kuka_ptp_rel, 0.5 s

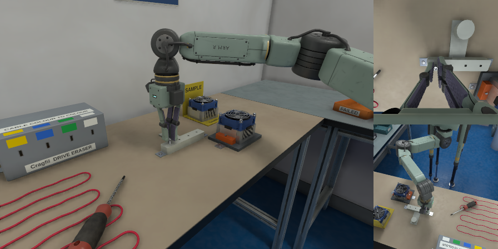R joints 36 100 -88 87 -80 93 46, 785 77 852, 0 1 -100, 9 -100 -1, 9. Torso joints 591. Base. Camera 314 400 1128, 71 -59 -40, -64 -77 1

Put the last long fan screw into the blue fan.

PTP_REL {A1 1.09, A2 5.04, A3 5.31, A4 -3.54, A5 4.25, A6 6.57, A7 -1.49}
GRIP(6.0)
SET_torso({t1 -1.0})
